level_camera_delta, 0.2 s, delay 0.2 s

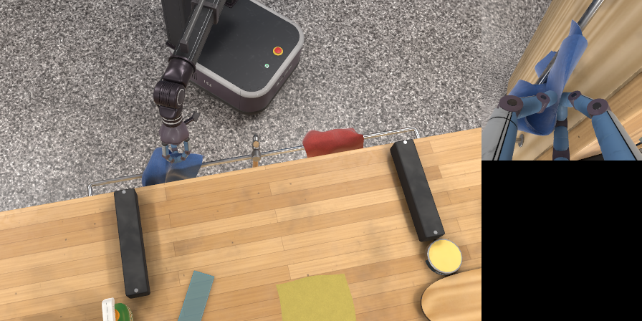R -157 1554 619, 3 90 -42, 28 -41 -86, 1, tips 0 -15 144, 5 0 145, -5 1 144. Camera 2419, 2 93 37, 100 -3 0

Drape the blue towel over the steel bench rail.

R500526500500500500512t500517491i476489481m522489483
